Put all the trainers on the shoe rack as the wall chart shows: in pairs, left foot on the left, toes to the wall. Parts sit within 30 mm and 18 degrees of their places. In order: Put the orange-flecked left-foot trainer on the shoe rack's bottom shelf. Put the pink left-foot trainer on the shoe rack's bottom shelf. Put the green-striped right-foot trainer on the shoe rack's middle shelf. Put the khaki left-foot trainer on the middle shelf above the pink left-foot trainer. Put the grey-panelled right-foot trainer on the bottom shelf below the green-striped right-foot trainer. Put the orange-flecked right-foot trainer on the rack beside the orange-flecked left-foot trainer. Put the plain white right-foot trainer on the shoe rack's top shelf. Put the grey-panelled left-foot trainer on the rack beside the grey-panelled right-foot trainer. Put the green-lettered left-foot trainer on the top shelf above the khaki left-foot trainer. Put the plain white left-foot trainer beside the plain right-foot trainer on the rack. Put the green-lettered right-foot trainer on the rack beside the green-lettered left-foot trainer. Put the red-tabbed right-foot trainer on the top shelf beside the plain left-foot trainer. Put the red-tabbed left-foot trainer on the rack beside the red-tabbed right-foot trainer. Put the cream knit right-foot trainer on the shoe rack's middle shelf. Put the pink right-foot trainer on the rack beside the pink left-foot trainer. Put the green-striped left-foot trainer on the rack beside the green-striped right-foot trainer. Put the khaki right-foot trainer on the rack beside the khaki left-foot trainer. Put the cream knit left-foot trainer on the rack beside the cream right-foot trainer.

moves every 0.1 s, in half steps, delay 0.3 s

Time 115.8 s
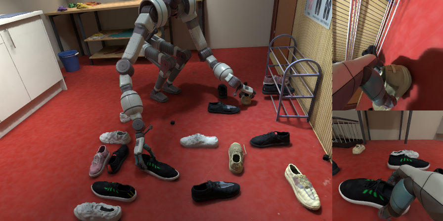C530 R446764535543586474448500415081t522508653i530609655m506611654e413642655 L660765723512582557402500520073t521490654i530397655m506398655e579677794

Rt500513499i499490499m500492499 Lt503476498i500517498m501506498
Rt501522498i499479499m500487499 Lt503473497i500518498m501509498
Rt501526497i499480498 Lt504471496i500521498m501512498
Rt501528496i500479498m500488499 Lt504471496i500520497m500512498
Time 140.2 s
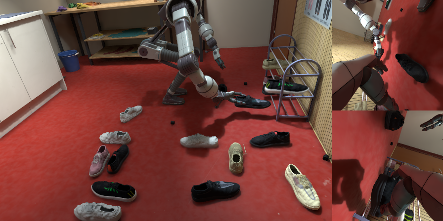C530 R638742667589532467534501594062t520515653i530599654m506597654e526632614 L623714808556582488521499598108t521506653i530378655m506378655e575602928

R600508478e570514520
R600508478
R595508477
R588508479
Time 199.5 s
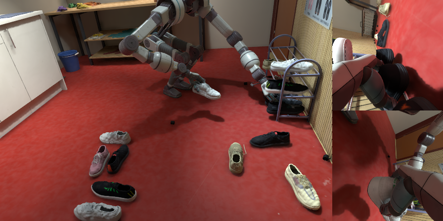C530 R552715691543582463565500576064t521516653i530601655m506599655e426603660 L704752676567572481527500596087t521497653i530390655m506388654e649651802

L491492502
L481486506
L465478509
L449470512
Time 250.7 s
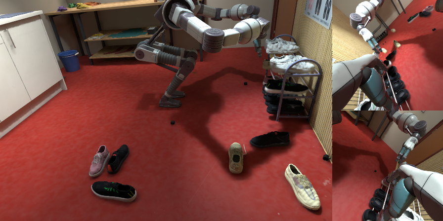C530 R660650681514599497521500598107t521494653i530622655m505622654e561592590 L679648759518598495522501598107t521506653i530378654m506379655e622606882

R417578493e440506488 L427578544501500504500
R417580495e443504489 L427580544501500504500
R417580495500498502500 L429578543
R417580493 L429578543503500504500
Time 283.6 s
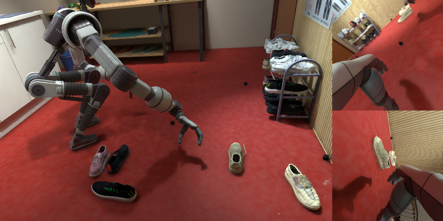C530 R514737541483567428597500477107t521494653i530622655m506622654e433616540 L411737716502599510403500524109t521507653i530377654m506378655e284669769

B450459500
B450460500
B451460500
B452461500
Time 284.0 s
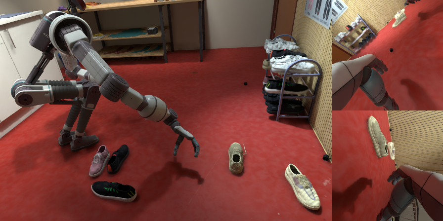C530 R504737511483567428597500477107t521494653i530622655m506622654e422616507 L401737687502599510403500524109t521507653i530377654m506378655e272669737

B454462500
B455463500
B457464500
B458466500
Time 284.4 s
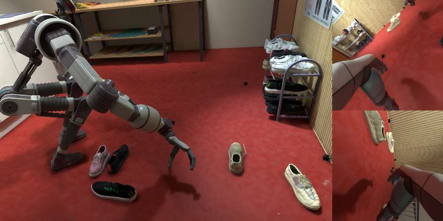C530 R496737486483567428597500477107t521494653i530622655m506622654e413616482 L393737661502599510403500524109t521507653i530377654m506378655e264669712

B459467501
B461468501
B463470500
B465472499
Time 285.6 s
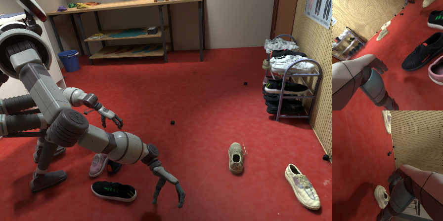C530 R478737432483567428597500477107t521494653i530622655m506622654e396616432 L375737608502599510403500524109t521507653i530377654m506378655e247669661

B487489500
B490492500
B492494500
B495496500
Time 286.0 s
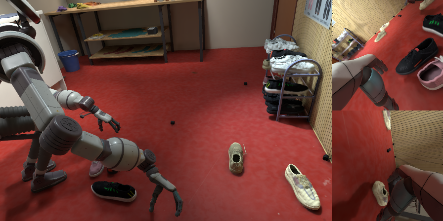C530 R475737423483567428597500477107t521494653i530622655m506622654e393616422 L371737598502599510403500524109t521507653i530377654m506378655e244669651

hold
B499497500
B499493500
B498486500
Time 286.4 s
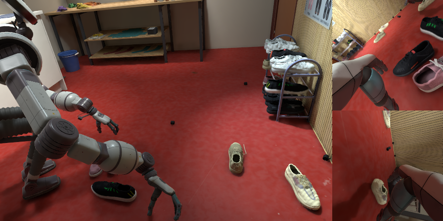C530 R473737418483567428597500477107t521494653i530622655m506622654e392616417 L370737593502599510403500524109t521507653i530377654m506378655e242669646

B497480500
B495475500
B495471500
B494468500
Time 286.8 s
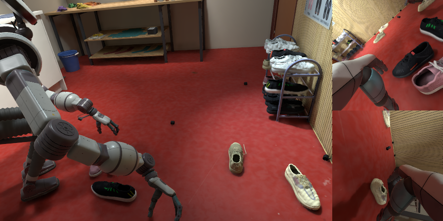C530 R474737416483567428597500477107t521494653i530622655m506622654e393616415 L371737591502600510403500524109t521507653i530377654m506378655e243669644

B494465500
B494464500
B494463500
B494464500
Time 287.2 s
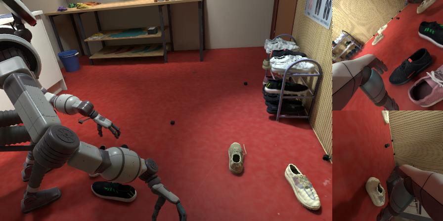C530 R479737405483567428597500477107t521494653i530622655m506622654e397616404 L375737580502599510403500524109t521507653i530377654m506378655e248669633

B494465500
B494468500
B495472500
B496476500
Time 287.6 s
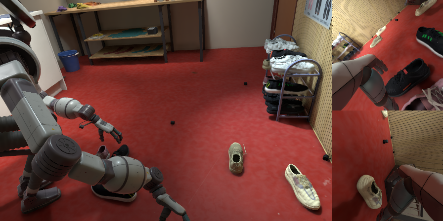C530 R485737390483567428597500477107t521494653i530622655m506622654e403616389 L382737565502599510403500524109t521507653i530377654m506378655e254669618

B497481500
B498487500
B498493500
hold
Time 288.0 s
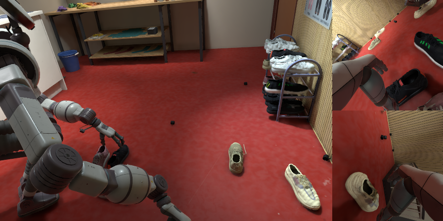C530 R490737378483567428597500477107t521494653i530622655m506622654e409616376 L387737553502599510403500524109t521507653i530377654m506378655e259669605

hold
hold
hold
hold
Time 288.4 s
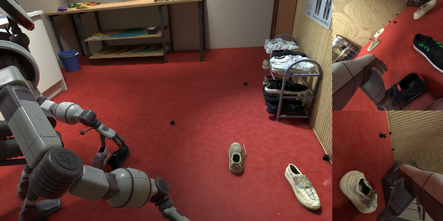C530 R491737375483567428597500477107t521494653i530622655m506622654e409616374 L388737550502599510403500524109t521507653i530377654m506378655e260669603

R502516504 L501516503
R506534509 L503536507
R509560513500498500500 L504560509
R509576513500498500500 L504576509t500497500i500502500m500501500
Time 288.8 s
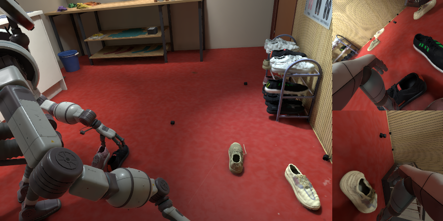C530 R491737375483567428597500477107t521494653i530622655m506622654e409616374 L388737550502599510403500524109t521507653i530377654m506378655e260669603

R504584509 L501584506t500494500i500506500m500505500
R501582506t500501500i500499500m500498500 L501580503t500491500i500509500m500508500
R501572503t500505500i500495500m500495500 L499572502t500490500i500510500m500510500e510512480
R499560502t500508500i500492500m500491500 L500562500t500489500i500510500m500511500e511510483
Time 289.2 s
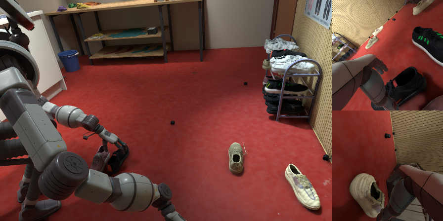C530 R493751377483567428597500477107t521494653i530622655m506622654e409627381 L388750552502599510403500524106t521505653i530379655m506379655e261670601

R498538499t500510500i500490500m500490500 L502540501t500489500i500511500m500511500e507506488
R500518500t500511500i500490500m500489500 L500518500t500488500i500511500m500511500e502502494
Rt500511500i500489500m500489500 Lt500502500i500511500m500511500e501502498
R500502500t500506500i500489500m500489500 Lt500496500i500502500m500502499
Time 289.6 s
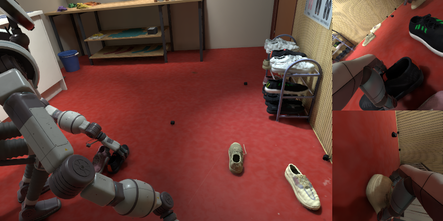C530 R493765378483567428597500477094t521500653i530615655m506615654e408639391 L388765552502599510403500524082t522493653i530391655m506391655e263673597

Rt500497500i500502500m500489500 Lt501484500i500508500m500504499
Rm500489500 Lt502470498i499512499m500505499
Rt501511500i500495500m500499500 Lt502469497i499516498m500508499
Rt502525499i500486500m500498499 Lt502469496i499519497m500511498
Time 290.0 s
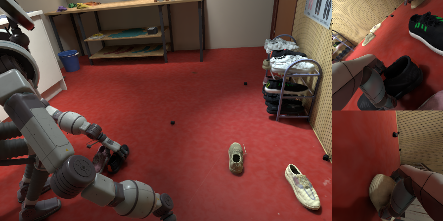C530 R493766378483567428597500477078t521506653i530608655m506602655e408641393 L389766552502599510403500524076t521493653i530399655m506396655e263673596

Rt502535497i500480499m500496498 Li500520497m500513498
Rt502531498m500493498
R500494500t501531497i500479498m500489498 L500496500
R500486500t501529497 L500486500
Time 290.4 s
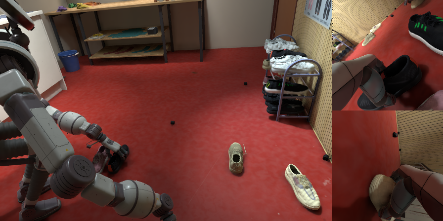C530 R493766378484567428597500478076t522508653i530607655m506601655e408641393 L388766552502599510403500524068t521486653i529399654m506396654e263673596

R501464498t501527497e507468474 L500464500
R501440498e509450459 L500438500
R503414499e508434446 L500414500
R500398500e507424440 L502396501
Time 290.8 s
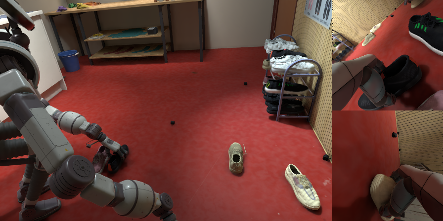C530 R493764378484567428597500478070t521512653i530605655m505599654e408640392 L388764552502599510403500524066t522486653i530401654m506398654e263673596

R498392503499498502500e509416442 L503388499
R494398510499494502500 L502384497500504500500
R481418526499488502500 L505384492502510501500e517480541
R465442544499478502500 L509384486502518501500e533478549
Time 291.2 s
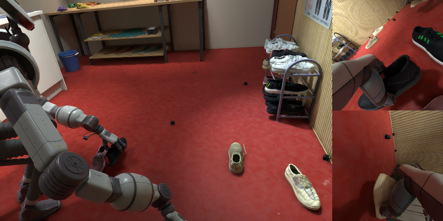C530 R493746378484567428598499478067t521513653i531604654m505597654e409627381 L388746552503599510403500524066t522486653i530401654m506398654e260670601

R453464563497468501500 L513386480502526501500e545478552
R445476569497464501500 L514386478502530501500e553476555
R443480575497462501500 L515386476500532500500e561474553
R442482577497462501500 L515384476500532500500e566474549
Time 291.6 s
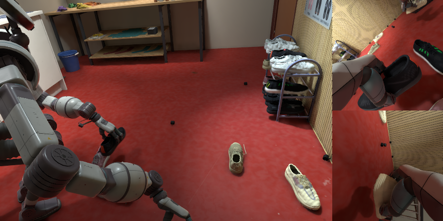C530 R488731385493567426600500491067t521513653i531604654m505597654e409611371 L389722550504599510405500533066t522486653i530401654m506398654e263666609

R443482580499460502500 L512384477500532500500e573472546
R441482579499460502500 L512384477500532500500e577470544
R440480580498460499500 L511386479500532500500t500473496m500509498
R440482580498462499500 L511384479500532500500
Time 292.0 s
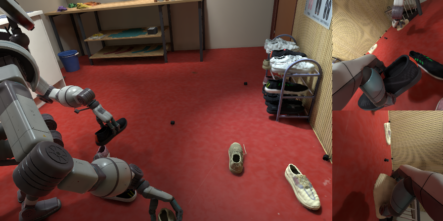C530 R477727401514566427598500519067t521513653i531604654m505597654e408605367 L392698545507599510415500553066t522486653i530401654m506398654e275661620

R442484581500462500500 L511384479500532500500
R442482581500460500500 L511384479502532501500
R442482581498460499500 L509396482502530501500
R442482581498460499500 L507414485500524500500
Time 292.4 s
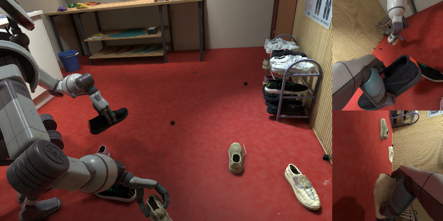C530 R465723418535566434589500546067t521513653i531604654m505597654e406602365 L394675541510599509430500571066t521486653i530401654m506398654e290655628

R443482582498460499500e499504502 L506442490500516500500
R442482581498460499500e502502501 L505470496500508500500
R444482581500460500500 L503488499
R443482580500460500500 L500496500
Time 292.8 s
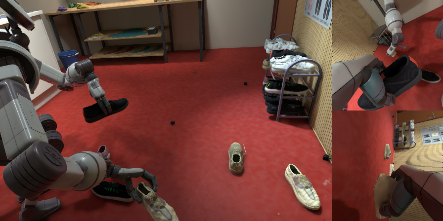C530 R454719436552566446572500570067t521513653i531604654m505597654e405602364 L396655537512599508445500583066t521486653i530401654m506398654e308648632

R444482578500460500500
R445482579498460499500
R446482577499460497500
R445482576501460498500
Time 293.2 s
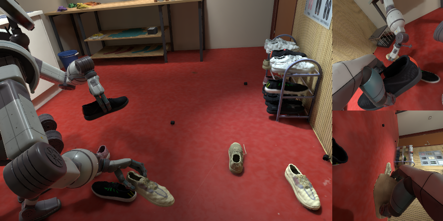C530 R442715453566566463549500587067t521513653i531604654m505597654e405602364 L396653537512599508446500584066t521486653i530401654m506398654e311646632

R447482573500460500500e505506508
R447482573500460500500e507504507
R448482571501460498500
R447482568501460498500
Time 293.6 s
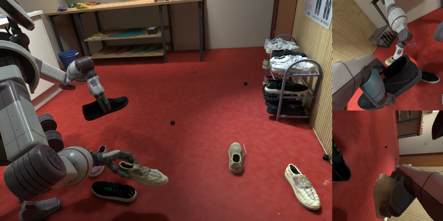C530 R431711470574565483522500597067t521513653i531604654m505597654e404605364 L396653537512599508446500584066t521486653i530401654m506398654e311646632

R448482567500458500500
R448482567500458500500
R447482566501460498500
R448482564501460498500
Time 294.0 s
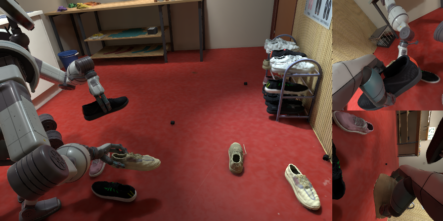C530 R420708486576565505494500600067t521513653i531604654m505597654e405606365 L396653537512599508446500584066t521486653i530401654m506398654e311646632

R451482559500460500500e516506515
R451482554500462500500e520506517
R460486545500468500500t500526497i498481498m502493498
R471490531500478500500
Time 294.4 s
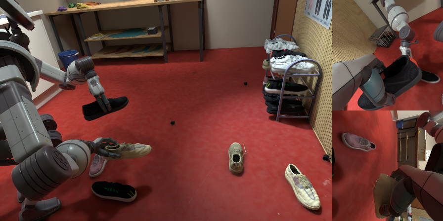C530 R408704500572564526465500594067t521513653i531604654m505597654e406608367 L396653537512599508446500584066t521486653i530401654m506398654e311646632

R484494518502488501500
R495496508503494499500
hold
hold
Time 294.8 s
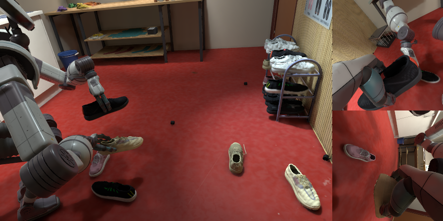C530 R400701509565565540448501585067t521513653i530604654m507598654e409610370 L396653537512599508446500584066t521486653i530401654m506398654e311646632

hold
B500502500
B500506500
B501511500
B502517500
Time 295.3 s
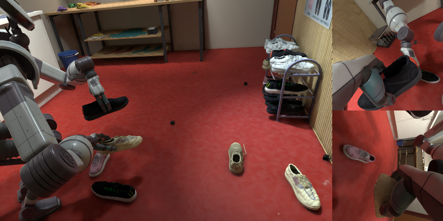C530 R400701509564564541446500584067t521513653i530604654m507598654e409610370 L396653537512599508446500584066t521486653i530401654m506398654e311646632

B502523501
B502528501
B503531500
B503534500
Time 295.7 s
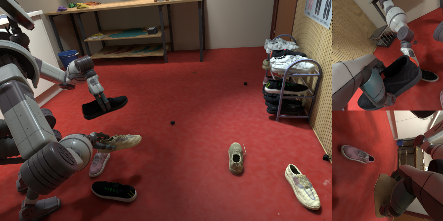C530 R398701514564564541446500584067t521513653i530604654m507598654e406610376 L394653542512599508446500584066t521486653i530401654m506398654e308646638

R500500500 B503536500
B503537501
B503537501
Rt502525497i499482499m500492498 B503535501
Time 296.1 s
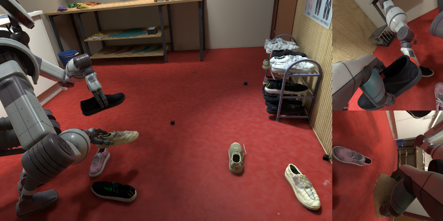C530 R392701525564564541446500584066t521513653i530604654m507598654e401610385 L389653552512599508446500584066t521486653i530401654m506398654e303646648

B503533500
B503530500
Lt502473496 B502526500
B501520501
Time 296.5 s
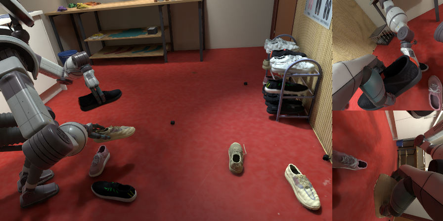C530 R385701539564564541446500584066t521513653i530603654m507598654e394610399 L381653566512599508446500584066t521486653i530401654m506398654e295646661

B501515500
B501509500
hold
B502502500
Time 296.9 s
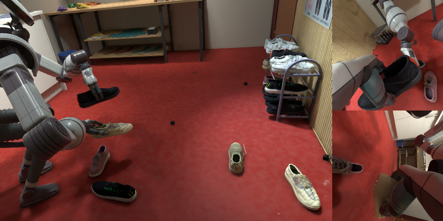C530 R380701549564564541446500584066t521513653i530604655m507597654e389610409 L376653577512599508446500584066t521486653i530401654m506398654e290646671

B504503500
B507506500
B510508501
B513510500
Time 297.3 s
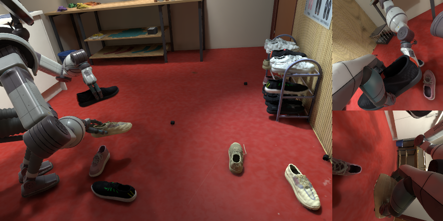C530 R379701551564564542446500584066t521513653i530604655m507597654e388610412 L375653579512599508446500584066t521486653i530401654m506398654e289646674

B515512500
B518514500
B521517500
B524519500
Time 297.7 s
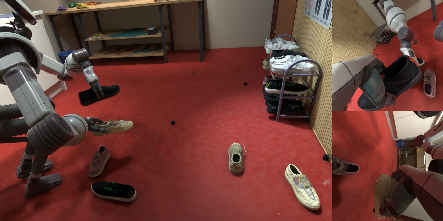C530 R380701556564564542446500584066t521513653i530604655m507597654e390610416 L376653583512599508446500584066t521486653i530401654m506398654e291646678

B526520500
B528522500
B530524500
B533526500
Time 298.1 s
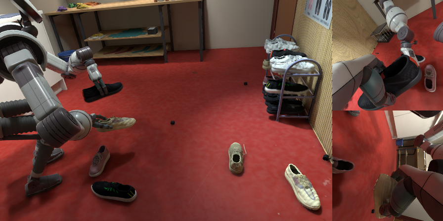C530 R384701566564564542446500584066t522513653i530604655m507597654e393610427 L380653594512599508446500584066t521486653i530401654m506398654e294646689

B535528500
B537529500
B539531500
B541532501
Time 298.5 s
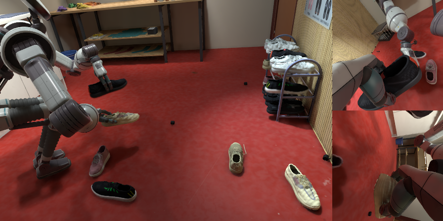C530 R389701581564564542446500584066t522513653i530604655m507597654e399610442 L385653609512599508446500584066t521486653i530401654m506398654e300646704

B543534500
B545535500
B546536500
B547537501
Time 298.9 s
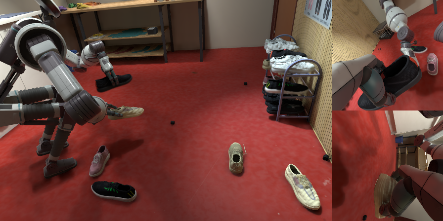C530 R396701601564564542446500584066t522513653i530604655m507597654e406610462 L392653629512599508446500584066t521486653i530401654m506398654e306646724

B549538500
B550539500
B551540500
B551541500
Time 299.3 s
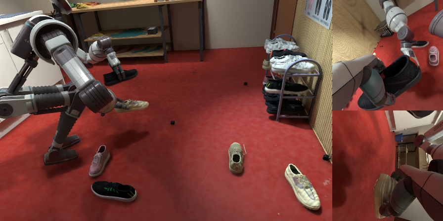C530 R404701624564564542446500584066t522513653i530604655m507597654e414610485 L400653652512599508446500584066t521486653i530401654m506398654e314646747

B552541500
B553541500
B553542501
B553542500
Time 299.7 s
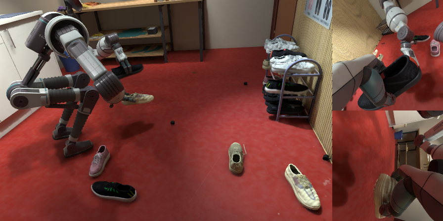C530 R414701653564564542446500584066t522513653i530604655m507597654e425610517 L410653681512599508446500584066t521486653i530401654m506398654e325646779

B553542500
B554542500
B553542501
B553542500
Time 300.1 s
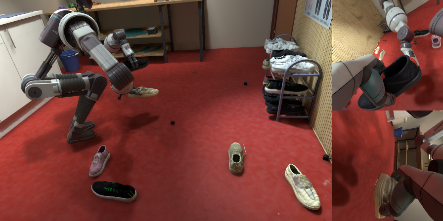C530 R422701677564564542446500584066t522513653i530604655m507597654e432610538 L418653705512599508446500584066t521486653i530401654m506398654e332646799

B552541500
B551540500
B550540501
B550539500
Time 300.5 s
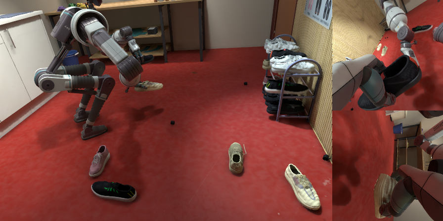C530 R431701704564564542446500584066t522513653i530604655m507597654e442610565 L427653732512599508446500584066t521486653i530401654m506398654e341646827

B549538500
B548537500
B546536500
B544535500
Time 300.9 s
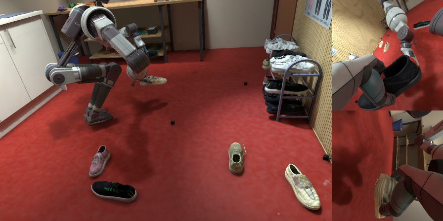C530 R440701730564564542446500584066t522513653i530604655m507597654e450610591 L436653758512599508446500584066t521486653i530401654m506398654e350646852

B542534500
B541532500
B539531500
B537529501
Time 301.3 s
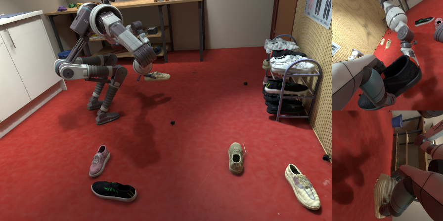C530 R449701754564564542446500584066t522513653i530604655m507597654e459610614 L445653781512599508446500584066t521486653i530401654m506398654e358646876

B535528501
B533526500
B531524500
B529522500
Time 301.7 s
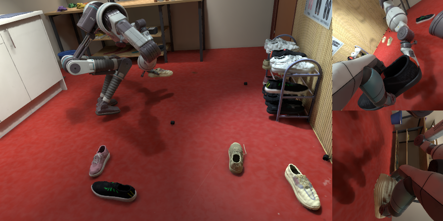C530 R455701774564564542446500584066t522513653i530604655m507597654e466610635 L451653801512599508445500584066t521486653i530401654m506398654e365646896

B526520500
B523518500
Rt500525497i500482499m499493499 B520516500
B518514500
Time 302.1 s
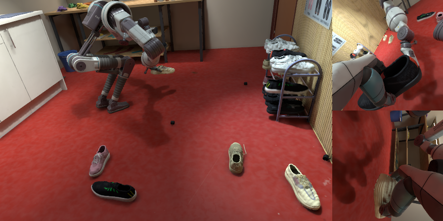C530 R461701790564564542445500584066t522513653i530604655m507597654e471610651 L457653817512599508445500584066t521486653i530401654m506398654e371646912

B515512500
B513510500
B510508500
B507506500
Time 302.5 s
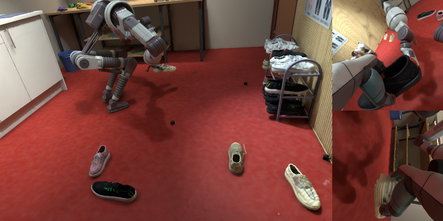C530 R465701800564564542446500584066t521514653i530604655m506597654e475610661 L460653828512599508445500584066t521486653i530401654m506398654e374646923

B504503500
hold
B504499497
B511499492
